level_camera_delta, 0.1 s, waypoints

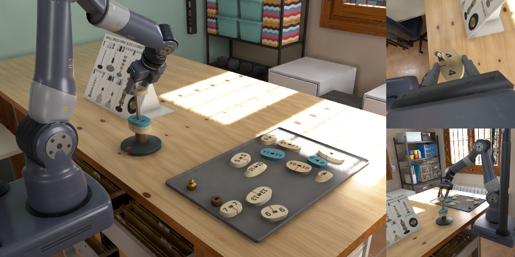R -193 430 1231, -46 77 45, 69 0 72, 56. Base. Camera 647, -1 43 90, 100 3 0

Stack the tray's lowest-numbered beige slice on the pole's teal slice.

R500584500500500500495 B500500500
